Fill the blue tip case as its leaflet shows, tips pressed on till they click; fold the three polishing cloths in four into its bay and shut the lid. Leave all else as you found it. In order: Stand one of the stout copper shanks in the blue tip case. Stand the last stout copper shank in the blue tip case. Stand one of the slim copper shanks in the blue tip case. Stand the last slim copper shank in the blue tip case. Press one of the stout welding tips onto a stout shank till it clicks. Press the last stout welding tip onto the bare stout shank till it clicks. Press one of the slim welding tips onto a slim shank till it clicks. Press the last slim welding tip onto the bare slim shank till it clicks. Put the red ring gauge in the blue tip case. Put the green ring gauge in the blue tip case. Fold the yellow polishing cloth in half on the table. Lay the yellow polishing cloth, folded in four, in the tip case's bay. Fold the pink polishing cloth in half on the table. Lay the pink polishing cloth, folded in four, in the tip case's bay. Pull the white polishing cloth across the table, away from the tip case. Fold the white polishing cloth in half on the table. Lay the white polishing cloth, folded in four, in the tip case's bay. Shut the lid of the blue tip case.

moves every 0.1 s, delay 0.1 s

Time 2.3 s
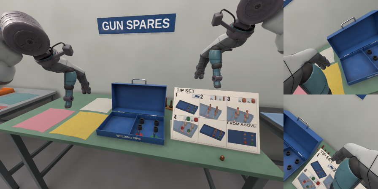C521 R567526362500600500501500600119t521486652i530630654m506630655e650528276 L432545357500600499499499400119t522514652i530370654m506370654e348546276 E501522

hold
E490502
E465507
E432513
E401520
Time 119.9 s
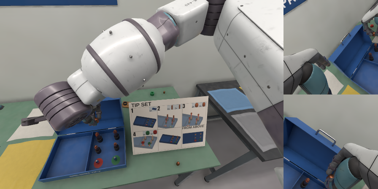C541 R446600320501600504481496598009t522540653i530570654m506570655e548501339 L362573299500600500473500404119t522514652i530370654m506370654e342517162 E490542

R479538506
R484540511500499501500
R487541512
R492539510
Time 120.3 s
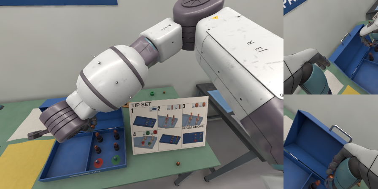C541 R437618323501600505475495597009t522540653i530570654m506570655e536515341 L362573299500600500473500404119t522514652i530370654m506370654e342517162 E490542

R496534507
R498524504
R500515503
R500507501
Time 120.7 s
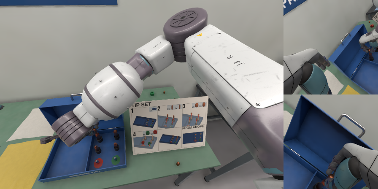C541 R436628325501600505476495597009t522540653i530570654m506570655e533522342 L362573299500600500473500404119t522514652i530370654m506370654e342517162 E490542

Rt499510497i500497499m500494498
hold
hold
hold
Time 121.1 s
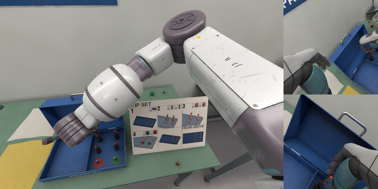C541 R436630325500600505476495597009t522540653i530570654m505570655e533523343 L362573299500600500473500404119t522514652i530370654m506370654e342517162 E490542

R501501500
R501502500499500500500
R500503500
R500502501499500499500
R500502501
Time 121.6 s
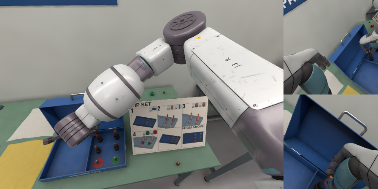C541 R436630325500600505476496597009t522540653i530570654m505570655e534524343 L362573299500600500473500404119t522514652i530370654m506370654e342517162 E490542

R500502500
R500503500499500500500
hold
R500502501
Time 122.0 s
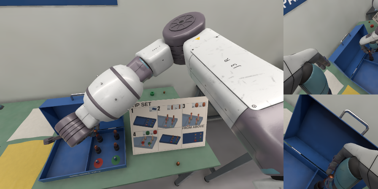C541 R436631325501600504476497597009t522540653i530570654m505570655e533525343 L362573299500600500473500404119t522514652i530370654m506370654e342517162 E490542

R500502500499500499500
R500503500
R500502500
R501502499
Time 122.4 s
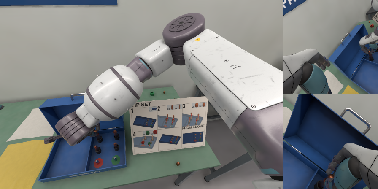C541 R436632325502600502476498597009t522540653i530570654m505570655e533525343 L362573299500600500473500404119t522514652i530370654m506370654e342517162 E490542

R501502499
R500502500
R499502500
R500502500
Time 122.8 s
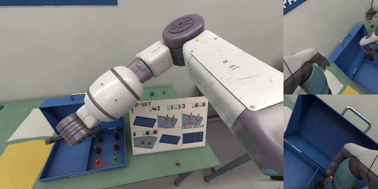C541 R436633325502600502476498597009t522540653i530570654m505570655e533526343 L362573299500600500473500404119t522514652i530370654m506370654e342517162 E490542

R500503500
hold
R500503500
R500503500t499511497i499495499m501493497
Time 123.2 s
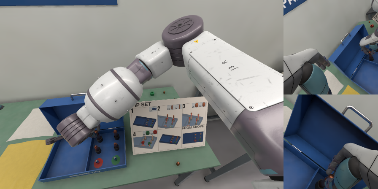C541 R436634325502600502476498597009t522541653i530570654m505570655e533526343 L362573299500600500473500404119t522514652i530370654m506370654e342517162 E490542

R500500500t500513496i499494498m501492496
Rt500514496
hold
hold
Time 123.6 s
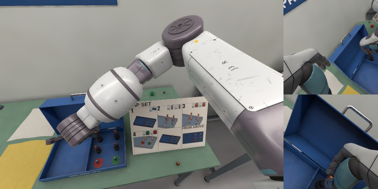C541 R436634325502600502476498597009t522541653i530570654m506570655e533526343 L362573299500600500473500404119t522514652i530370654m506370654e342517162 E490542

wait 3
Rt500516495i500493497m501491496
R500501500t500518494i500492497
hold
R500501500i499492497
R500502500t500520493i499490496m501490495
Rt500518494i499492497
R500502500t500520493i499490496
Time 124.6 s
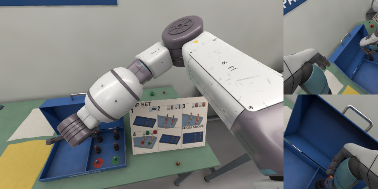C541 R436634325502600502476498597008t523541653i530570654m506570655e533527343 L362573299500600500473500404119t522514652i530370654m506370654e342517162 E490542

R500503500t500523492i499489496m500489495
Rt501525491i499487495m500488494
R500503500
R500504500
hold
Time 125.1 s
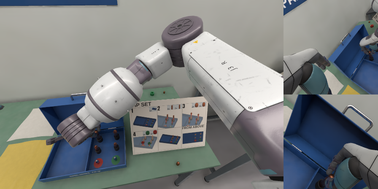C541 R436634325502600502476498597007t522542653i530569654m504569654e533527343 L362573299500600500473500404119t522514652i530370654m506370654e342517162 E490542

hold
R500504501
hold
R500505500
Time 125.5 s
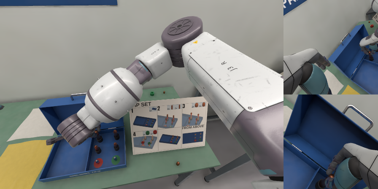C541 R436635325502600503476498597007t523542653i530569654m504569654e533527343 L362573299500600500473500404119t522514652i530370654m506370654e342517162 E490542

hold
R501505500
R501505501
hold
R500506500
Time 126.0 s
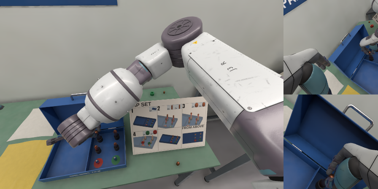C541 R436635325502600503476498597007t523542653i530569654m504569654e533527343 L362573299500600500473500404119t522514652i530370654m506370654e342517162 E490542

hold
hold
R501507501
Rt500524491
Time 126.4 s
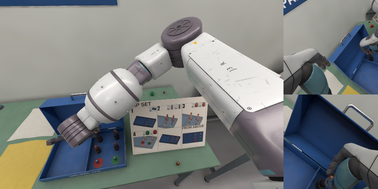C541 R436635325502600503476498597007t523542653i530569654m504569654e532527343 L362573299500600500473500404119t522514652i530370654m506370654e342517162 E490542

hold
R500505500
R500505500
hold
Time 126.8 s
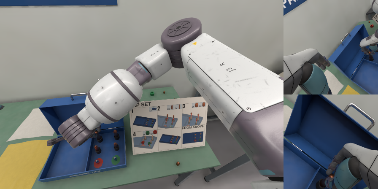C541 R436636325502600503476498597007t523542653i530569654m504569654e533528343 L362573299500600500473500404119t522514652i530370654m506370654e342517162 E490542

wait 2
R501502501
R501501501t499524491
R500499500
R500498500
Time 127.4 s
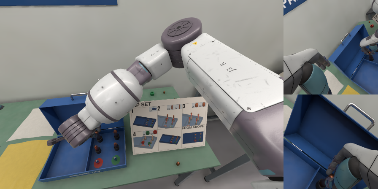C541 R436636325502600502476498597007t523542653i530569654m504569654e533528343 L362573299500600500473500404119t522514652i530370654m506370654e342517162 E490542

R500497500t498521493i499489496m502489495
R500497500t498522492i499488495
Rt499524491i499487495m502488494
R500499500t499521493i500489496
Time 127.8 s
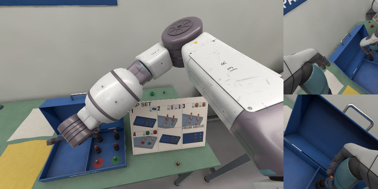C541 R436635325502600502476498597007t522542653i530569654m505570655e533527343 L362573299500600500473500404119t522514652i530370654m506370654e342517162 E490542

Rt499523492i500488495
Rt499524491i499487495
Rm502487494
hold
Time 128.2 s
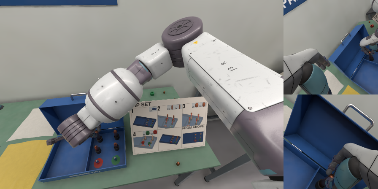C541 R436635325502600502476498597007t522542653i530569654m505570655e533527343 L362573299500600500473500404119t522514652i530370654m506370654e342517162 E490542

hold
R500500500
R500501500
R500502500
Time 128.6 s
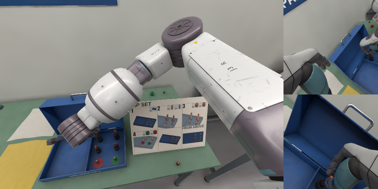C541 R436635325502600502476498597007t522542653i530569654m505570655e533527343 L362573299500600500473500404119t522514652i530370654m506370654e342517162 E490542

hold
hold
R500500499t499521493i499490496m501487494
Rt498519494i499491497m501488494
Rt498516495i499493498m501489495
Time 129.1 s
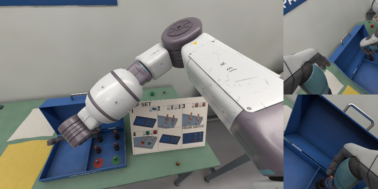C541 R436636325502600502476498597007t522542653i530569654m505570655e533528343 L362573299500600500473500404119t522514652i530370654m506370654e342517162 E490542

Rt499512496i500495498m501492496
Rt500504499i500498499m501497499
Rt500500499i500500499m501500500
Rt500499500i500501500m500501500
Rm500501500
